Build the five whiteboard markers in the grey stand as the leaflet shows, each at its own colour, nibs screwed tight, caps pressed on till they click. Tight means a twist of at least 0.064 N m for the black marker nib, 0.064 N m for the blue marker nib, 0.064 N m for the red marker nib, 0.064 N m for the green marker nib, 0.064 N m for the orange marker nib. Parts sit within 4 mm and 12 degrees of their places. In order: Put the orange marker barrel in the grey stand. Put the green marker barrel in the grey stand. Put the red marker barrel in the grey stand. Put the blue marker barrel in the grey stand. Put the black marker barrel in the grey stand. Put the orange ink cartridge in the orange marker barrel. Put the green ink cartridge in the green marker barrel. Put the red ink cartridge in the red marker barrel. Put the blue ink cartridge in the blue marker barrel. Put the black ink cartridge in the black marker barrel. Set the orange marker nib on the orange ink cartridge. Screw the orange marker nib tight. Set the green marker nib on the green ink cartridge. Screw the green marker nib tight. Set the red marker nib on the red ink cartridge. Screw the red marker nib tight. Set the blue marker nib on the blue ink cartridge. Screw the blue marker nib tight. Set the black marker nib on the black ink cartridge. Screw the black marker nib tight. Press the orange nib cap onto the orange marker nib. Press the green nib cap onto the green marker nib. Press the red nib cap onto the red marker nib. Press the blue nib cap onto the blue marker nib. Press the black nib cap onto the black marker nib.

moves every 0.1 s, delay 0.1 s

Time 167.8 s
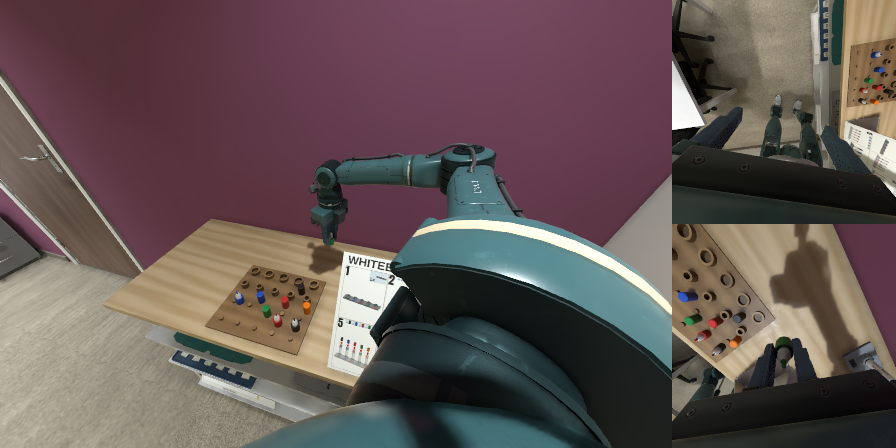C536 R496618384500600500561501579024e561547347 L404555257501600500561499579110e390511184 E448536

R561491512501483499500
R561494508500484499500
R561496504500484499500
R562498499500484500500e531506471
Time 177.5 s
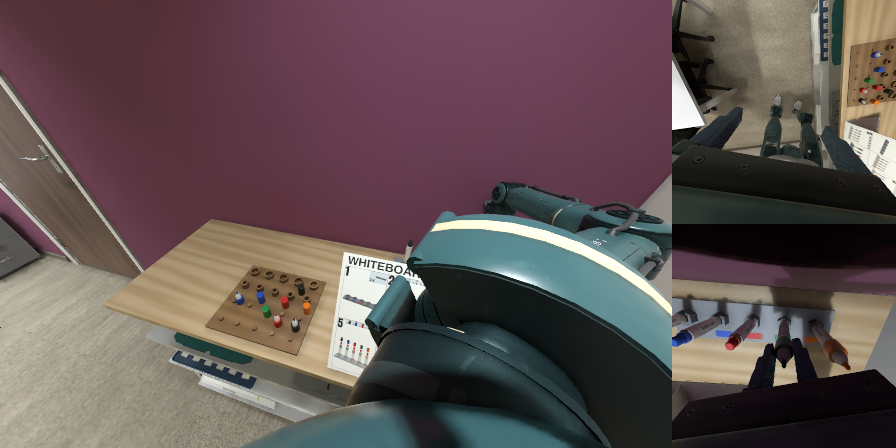C536 R612631382500600500600500503024e598558310 L404555257501600500561499579110e389511184 E448536

R499501500500553501500
R499501500500554501500
R500501500500554501500
R500501500500553501500e500503499
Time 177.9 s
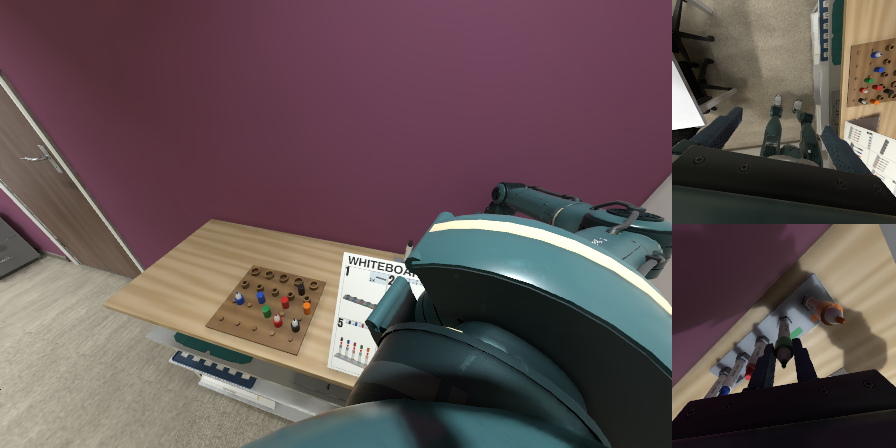C536 R612631381501600500564500423024e598557310 L404555257501600500561499579110e390511184 E448536

R500501500500553501500
R500501500500553501500
R500501500499554501500
R500501500499542500500
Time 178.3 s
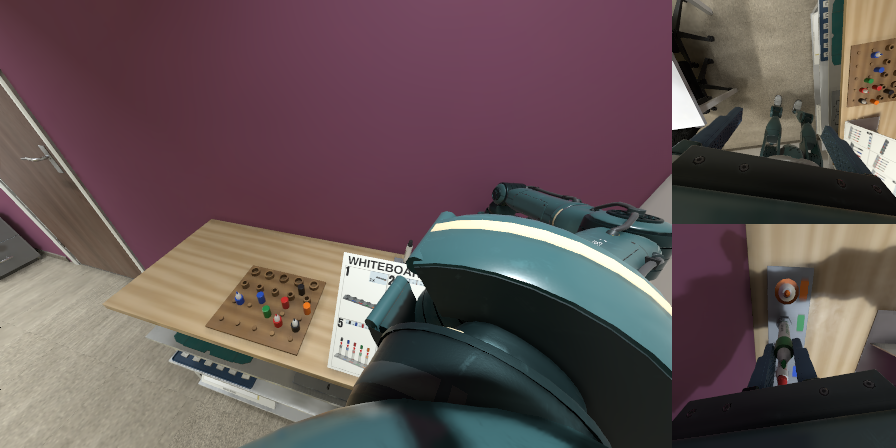C536 R612632381500600500489500401024e598558310 L404555257501600500561499579110e390511184 E448536

R500501500500520500500
hold
hold
hold
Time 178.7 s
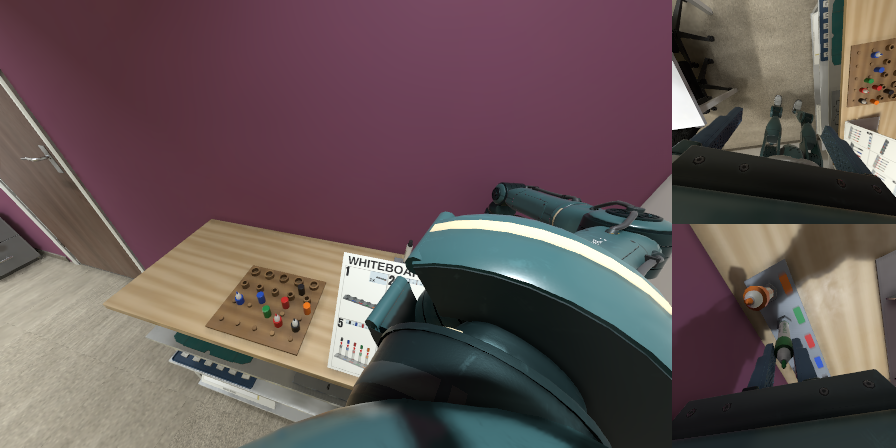C536 R612632382500600500453500412024e598557310 L404555257501600500561499579110e390511184 E448536

R500501500500500500510
hold
hold
hold
R500499500500488500500
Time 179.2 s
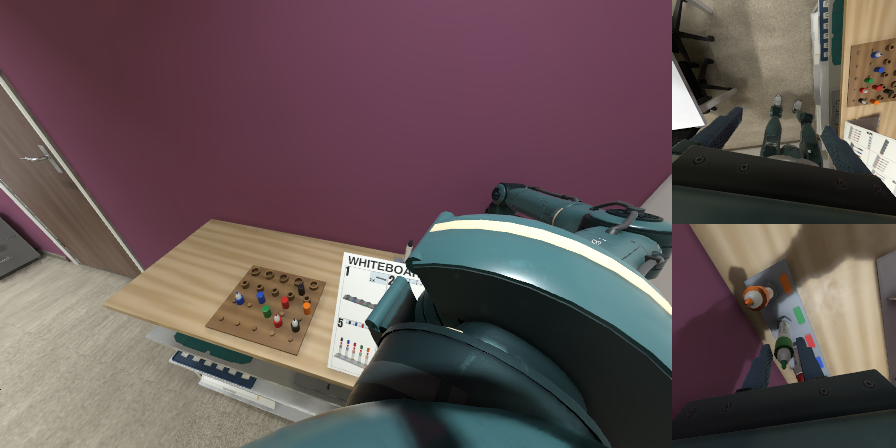C536 R612632381500600500453500412034e598558310 L404555257501600500561499579110e390511184 E448536

R500499500500467500500
R500500500500452500500
R500500500500447500500
R500500500500446500500
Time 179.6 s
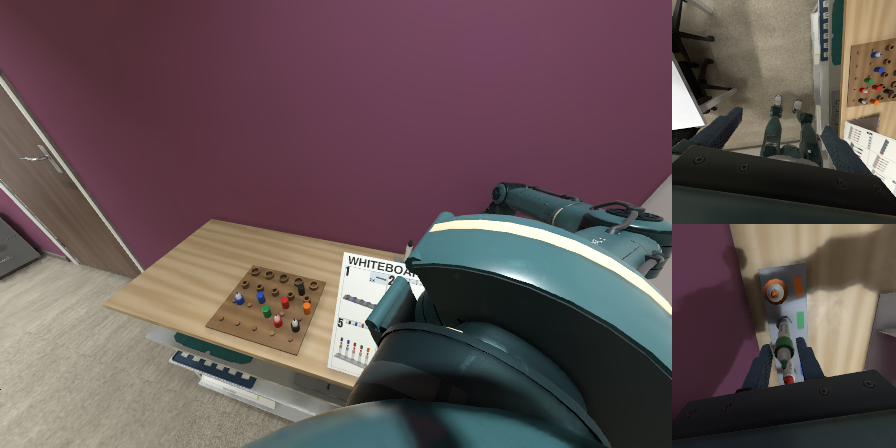C536 R612632381500600500493500400034e598557310 L404555257501600500561499579110e390511184 E448536

R500500500501447500500e501504500
R500500500501447500500
R500500500500447500500
R500500500500446499500
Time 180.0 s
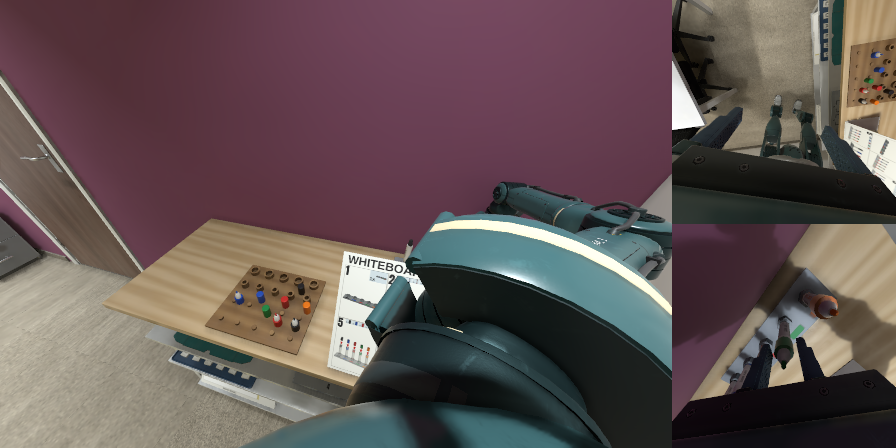C536 R612631381500600500567500426034e598557310 L404555257501600500561499579110e390511184 E448536

R500500500501446499500
R500500500501447500500
R500500500500447500500
R500500500500446500500
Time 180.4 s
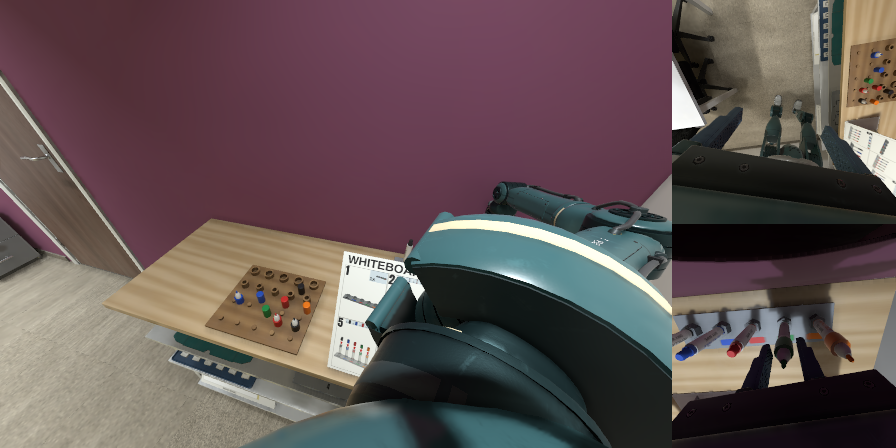C536 R612631381500600500600500497034e598557310 L404555257501600500561499579110e390511184 E448536

R500500500500446499500
R500500500500447499500
R500500500500447500500
R500500500500447500500
